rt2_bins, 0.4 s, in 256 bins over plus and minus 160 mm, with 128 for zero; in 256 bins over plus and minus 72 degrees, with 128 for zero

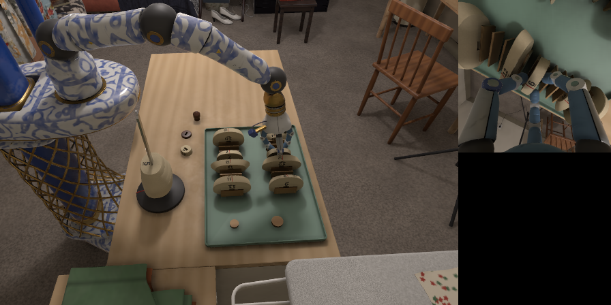R 690 -194 58, 15 -16 -98, 5 99 -15, 27, tips 0 -21 147, 18 11 146, -19 11 146. Base. Camera 476 -846 803, 5 66 -75, 100 -8 0

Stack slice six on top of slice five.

0 128 128 130 128 128 128 223 128 150 115 105 114 110 151 114 109 128 128 128
